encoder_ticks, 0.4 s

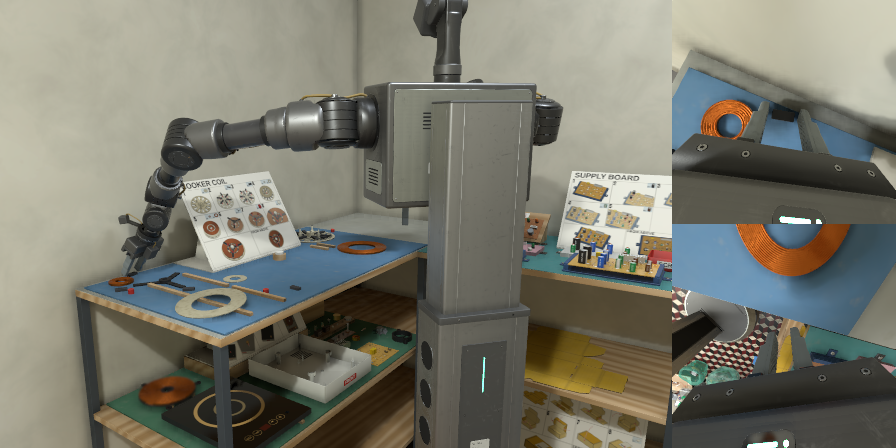R joints 102 7 -125 88 -56 14 -79, 550 -100 959, 0 0 -100, 94 -34 0, 19. L joints 79 67 -124 59 -28 -10 -37, 515 782 867, 36 43 -83, 78 -63 1, 41. Torso joints 810. Base. Camera -1120 557 1312, 95 -24 -20, -24 -97 -1
3214,2127,621,3048,1406,2206,1151,19,2953,2805,635,2720,1733,1934,1624,41,810,0,0,2048

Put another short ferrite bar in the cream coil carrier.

3214,2127,622,3048,1406,2205,1152,19,2943,2801,636,2715,1740,1936,1626,25,810,0,0,2048
